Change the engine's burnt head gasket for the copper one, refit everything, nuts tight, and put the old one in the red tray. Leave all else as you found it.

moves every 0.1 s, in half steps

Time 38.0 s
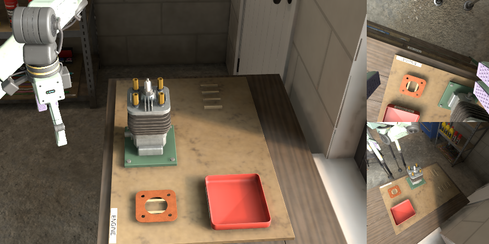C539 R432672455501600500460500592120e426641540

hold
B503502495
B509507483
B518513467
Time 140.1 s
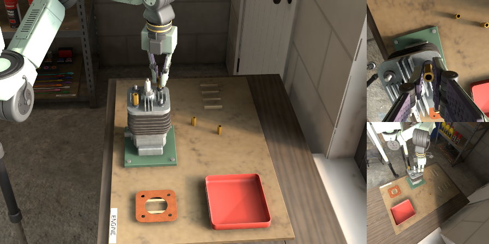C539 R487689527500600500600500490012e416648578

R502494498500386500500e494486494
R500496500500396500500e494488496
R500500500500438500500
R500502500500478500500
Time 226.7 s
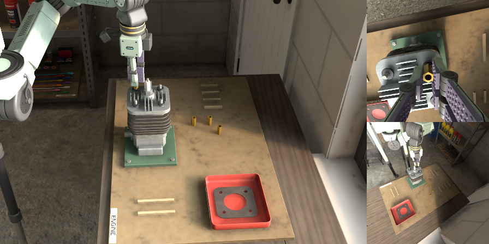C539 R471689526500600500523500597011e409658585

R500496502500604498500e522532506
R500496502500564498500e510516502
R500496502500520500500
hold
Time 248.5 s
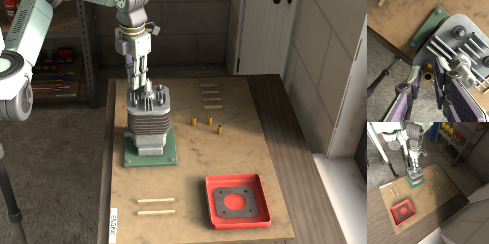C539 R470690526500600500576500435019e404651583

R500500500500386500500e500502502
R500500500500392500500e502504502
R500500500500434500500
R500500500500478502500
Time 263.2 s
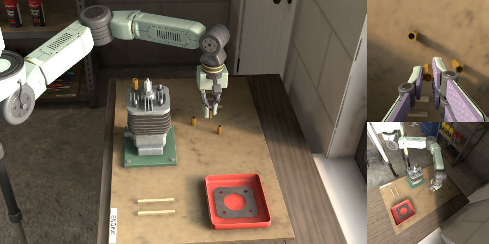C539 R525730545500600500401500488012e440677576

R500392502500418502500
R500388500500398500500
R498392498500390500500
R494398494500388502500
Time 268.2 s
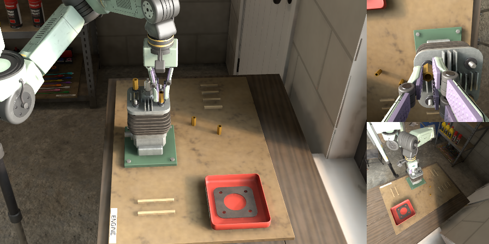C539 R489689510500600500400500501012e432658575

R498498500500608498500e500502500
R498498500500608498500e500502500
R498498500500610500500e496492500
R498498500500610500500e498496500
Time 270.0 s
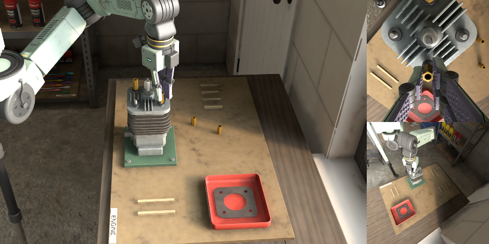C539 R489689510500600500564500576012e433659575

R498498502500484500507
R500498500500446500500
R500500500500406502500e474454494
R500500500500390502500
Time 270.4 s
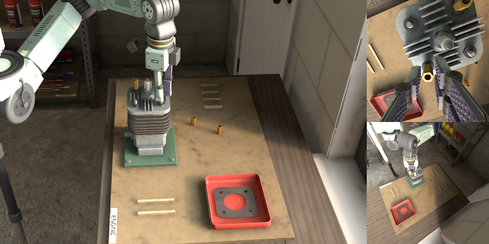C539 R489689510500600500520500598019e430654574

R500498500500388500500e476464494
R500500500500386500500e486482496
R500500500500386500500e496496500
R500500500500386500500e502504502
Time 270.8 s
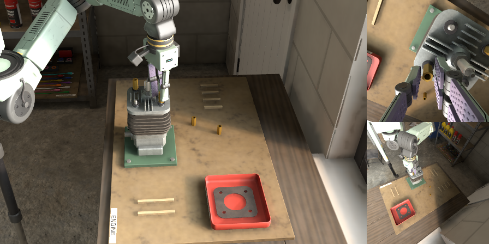C539 R489689510500600500439500579019e427649573

R500500500498386500500e500502502
R500500500498384502500e498498500
R500500500500386502500e502502500
R500500500500384500500e502502500
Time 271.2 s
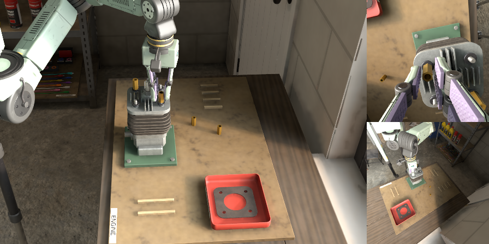C539 R489689510500600500400500503019e427649573

R500500500500388500500e496496500
R500500500500388502500e500500500
R500500500500386502500e502504500
R500500500500386500500e498498500
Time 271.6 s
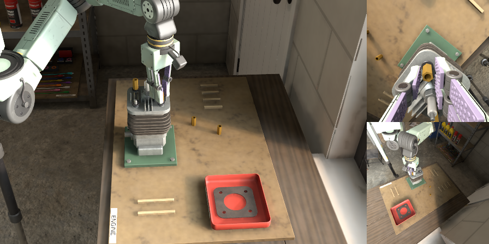C539 R489689510500600500433500426019e427649573

R500500500500384500500e498498500
R500500500500386502500e504504500
R500500500500388502500e500500500
R500500500500386500500e498496498
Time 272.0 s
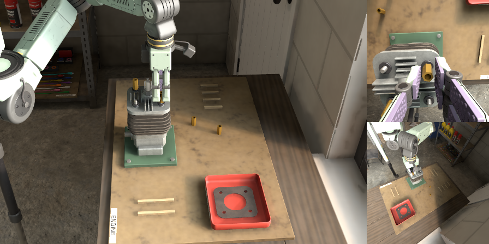C539 R489689510500600500513500401019e427649573

R500500500500386500500e500502500
R500500500500386502500e502502500
R500500500500388502500e500496498
R500500500500386500500e500498500
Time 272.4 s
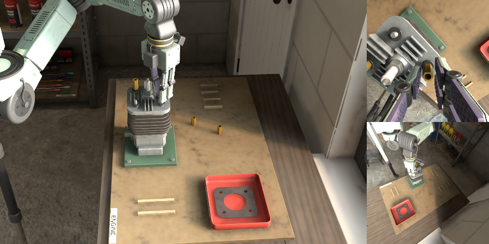C539 R489689510500600500584500445019e427648573

R500500500500392500500e498498500
R500500500500434500500e500500500
R500500500500480500500
hold
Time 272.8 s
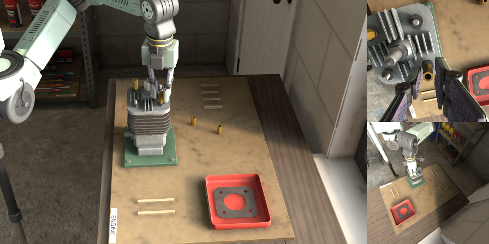C539 R489689510501600500598499483019e426648573

R500500500500500502500
hold
R500500500500500500500
R500500500500500498481
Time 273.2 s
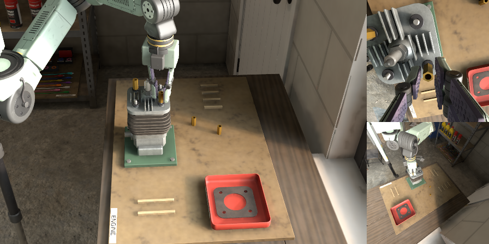C539 R489689510500600500599500483019e427648573

R500500500500504500500
R500500500500516500500
R500500500500554500500
R500500500500592500500
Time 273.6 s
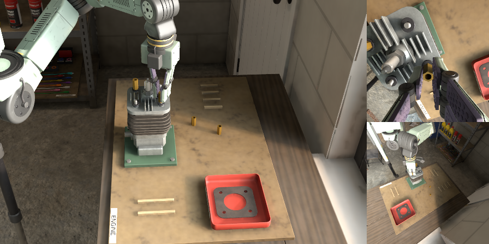C539 R489689510500600500589500455012e428651574

R500500500500612500500
R500500500500614498500e516528504
R500500500500612498500e504510502
R500500500500612498500e502506502
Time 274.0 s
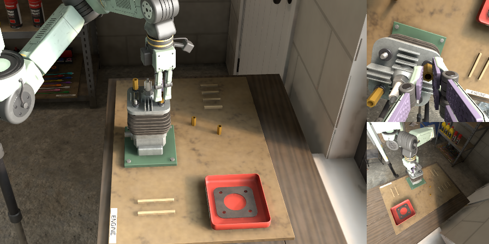C539 R489689510500600500534500406012e432657575

R500500500500612500500e498498500
R500500500500614500500e494492500
R500500500500616500500e500504502
R500500500500614500500e500502502
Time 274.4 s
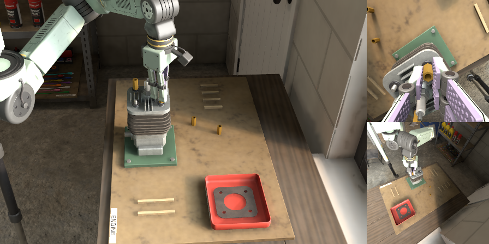C539 R489689510500600500450500413012e432657575

R500500500500612500500e498498500
R498500500500612500500e502504500
R498500500500614500500e500502500
R498500500500614500500e498500502
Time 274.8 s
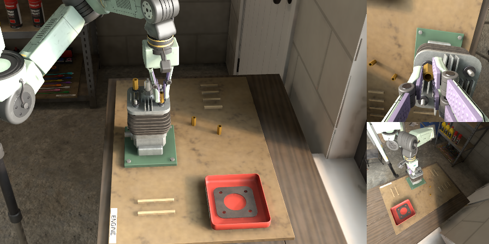C539 R489689510500600500400500491012e432657575

R498500500500614500500e498500502
R498500500500616500500e496494500
R498500500500614500500e502504500
R498500500500616500500e500504502
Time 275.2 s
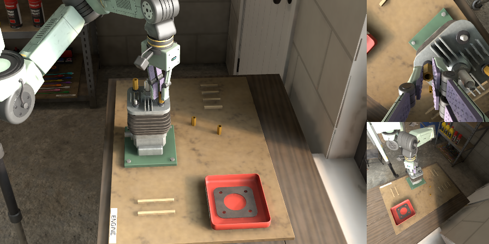C539 R489689510500600500422500563012e432657575

R498500500500614500500e496496500
R498500500500616500500e496498502
R498500500500614500500e500502502
R498500500500614500500e504508502
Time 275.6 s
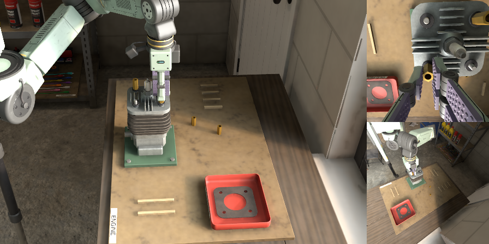C539 R489689510500600500508500600012e432657575

R498500500500614500500e504510502
R498500500500608500500
R500500502500566500500e512520502
hold
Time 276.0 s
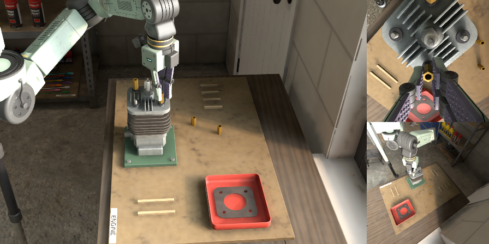C539 R489689510500600500564500577011e434661575

R500500500
R500500500500500500500
R500500500500500500510
R500500502500496500507
R500500502500484500500
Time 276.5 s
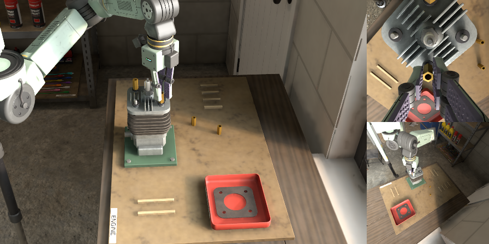C539 R489689510500600500564500577016e434661575

R500500500500446500500
R500500498500408500500
R500500500500390500500e466448494
R500500500500384500500
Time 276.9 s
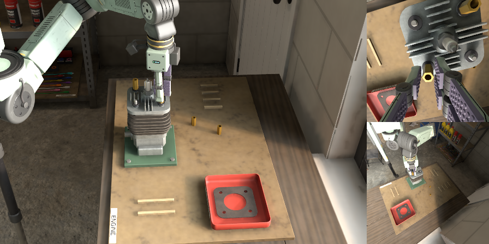C539 R489689510500600500509500600019e430653574

R500498500500386500500e482472494
R500498500498388500500e498498500
R500500500498386500500e498500502
R500502500500386500500e498498500
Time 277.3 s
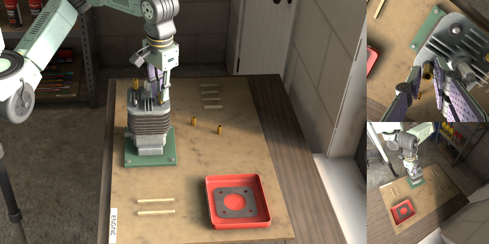C539 R489689510501600500430501572019e427649574

R500500500500386502500e502504500
R500500500500386502500e496494498
R500500500500386500500e496494500
R500500500500384500500e504508504
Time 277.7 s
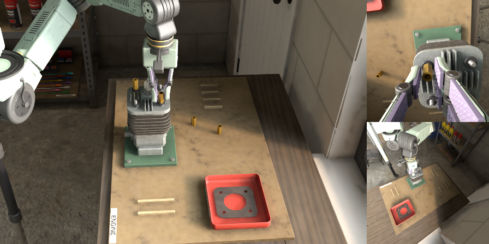C539 R489689510500600500400500505019e427648573

R500500500500386500500e500500500
R500500500500386500500e498496498
R498500500500386500500e502504502
R500500500498388500500e498498500
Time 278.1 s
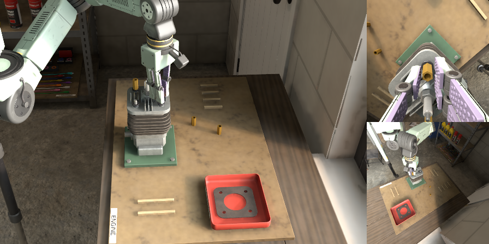C539 R488689510501600500441501419019e427649573

R502500500500386502500e498498500
R500500500500386502500e504504500
R500500500500386500500e504508502
R500500500500388500500e496494498
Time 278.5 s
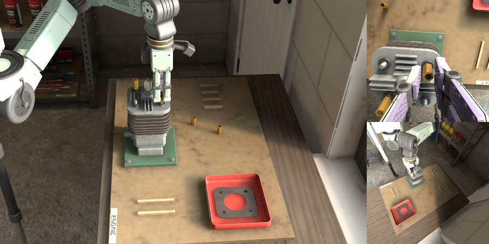C539 R489689510500600500523500403019e427649574

R500500500500386500500e496494498
R500500500500388500500e504506502
R500500500500386502500e506508502
R500500500500392502500e500500500
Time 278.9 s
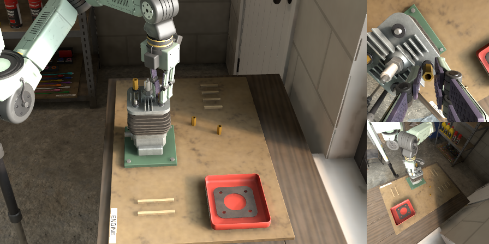C539 R489689510501600500583499445019e427649573

R500500500500434500500
R500500500500478500500
hold
R500500500
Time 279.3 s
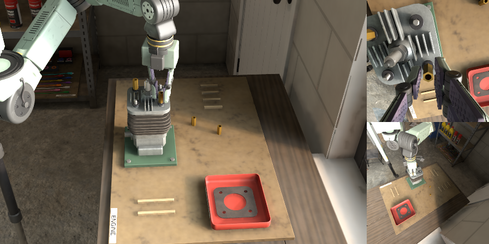C539 R489689510500600500598500483019e427648573

R500500500500500500481
R500500500500504500500
R500500500500516500500
R500500500500554500500
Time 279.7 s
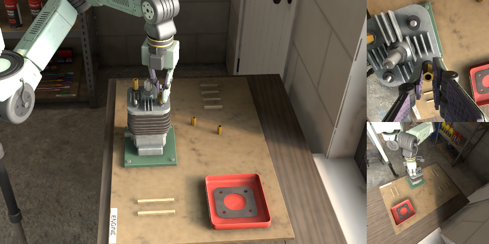C539 R489689510500600500596500472012e427649573

R500500500500592500500e530548510
R500500500500608500500
R500500500498612498500e512524504
R500500500498614498500e494498502
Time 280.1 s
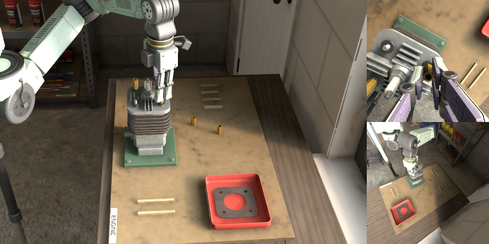C539 R489689510500600500544500410012e432657575

R500500498500612500500e502504500
R498500498500612500500e502504500
R498500500498614500500e496498502
R498500500498614500500e498500502
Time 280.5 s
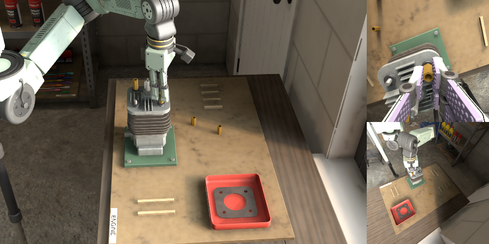C539 R489689510500600500461500408011e432657575

R498500500500612500500e500498500
R498500500500616500500e500502500
R498500500500614500500e502504500
R498500500500612500500e498498500
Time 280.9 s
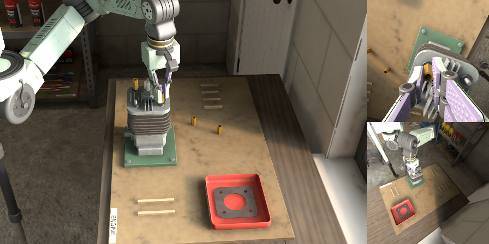C539 R489689510500600500404500471011e432658575

R498500500500614500500e502502500
R498500500500612500500e502506502
R498500500500616500500e496494500
R498500500500612500500e496494500
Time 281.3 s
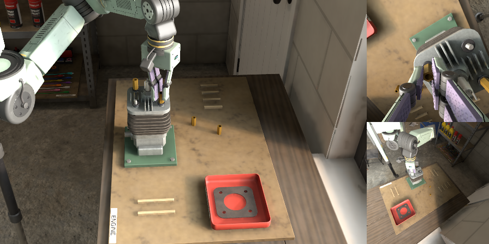C539 R489689510500600500416500554011e432657575

R498500500500614500500e500504502
R498500500500614500500e498502502
R498500500500614500500e498502502
R498500500500614498500e498502502
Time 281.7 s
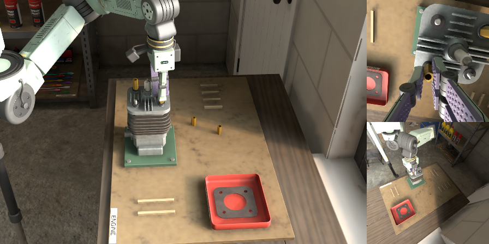C539 R489689510500600500486500599011e432657575

R498500502500614500500e498500502
R500500502500616500500e504508502
R500500500500608500500
R500500500500564500500
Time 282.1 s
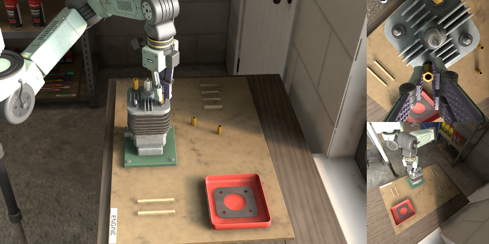C539 R489689510500600500561500579011e434660575

R500500500500522500500
hold
hold
R500500500500496500510
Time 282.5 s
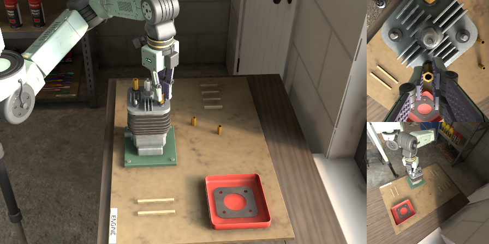C539 R489689510500600500564500577011e435662575

R500500500500484500508
R500500500500446500500e480474502
R500500500500408500500
R500498500500390500500
